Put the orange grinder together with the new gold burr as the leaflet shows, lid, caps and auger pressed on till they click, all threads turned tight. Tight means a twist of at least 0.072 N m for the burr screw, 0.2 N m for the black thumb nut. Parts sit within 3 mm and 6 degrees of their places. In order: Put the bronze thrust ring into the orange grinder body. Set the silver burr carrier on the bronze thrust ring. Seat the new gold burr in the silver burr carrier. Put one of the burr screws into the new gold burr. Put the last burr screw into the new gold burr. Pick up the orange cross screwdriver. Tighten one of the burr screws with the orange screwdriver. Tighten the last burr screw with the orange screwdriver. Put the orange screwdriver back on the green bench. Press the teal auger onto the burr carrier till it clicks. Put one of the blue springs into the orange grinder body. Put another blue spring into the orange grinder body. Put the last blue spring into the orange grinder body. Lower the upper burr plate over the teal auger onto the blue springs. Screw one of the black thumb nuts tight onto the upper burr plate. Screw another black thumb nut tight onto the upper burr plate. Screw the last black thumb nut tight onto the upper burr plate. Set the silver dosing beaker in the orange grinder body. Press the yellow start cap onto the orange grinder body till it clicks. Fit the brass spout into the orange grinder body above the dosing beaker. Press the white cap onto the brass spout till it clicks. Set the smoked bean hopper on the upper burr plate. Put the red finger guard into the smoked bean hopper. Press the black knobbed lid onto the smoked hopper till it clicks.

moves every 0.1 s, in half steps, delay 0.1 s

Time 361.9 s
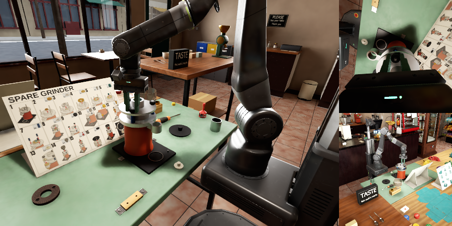C525 R470573407500600500405500531025e544463386

R503498501500616500500
R503498501500616500500
R502498499500614500500
R502498499500614500500
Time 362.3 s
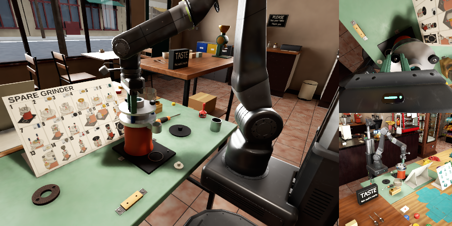C525 R470573407500600500464500593025e544463386

R502498499500616500500
R502498499500616500500
R502498499500616500500
R502498499500616500500
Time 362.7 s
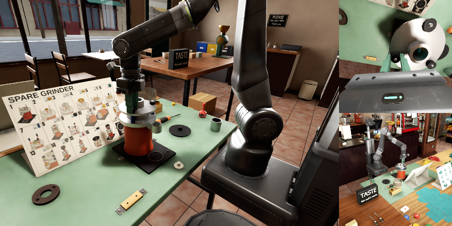C525 R470573407500600500549500587025e544463386

R502498499500616500500
R502498499500614500500
R502498499500614500500
R502498499500616500500
